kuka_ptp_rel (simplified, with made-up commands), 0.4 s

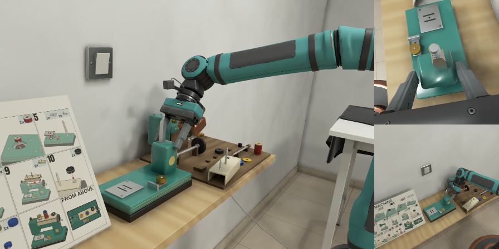R joints -13 -8 114 38 73 86, 538 240 127, -6 59 -81, 100 10 0, 60. Base. Camera -19 846 405, 61 -75 -27, -76 -65 7

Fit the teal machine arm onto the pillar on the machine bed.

PTP_REL {A1 -0.35, A2 -0.89, A3 -6.85, A4 -2.14, A5 6.77, A6 4.30}
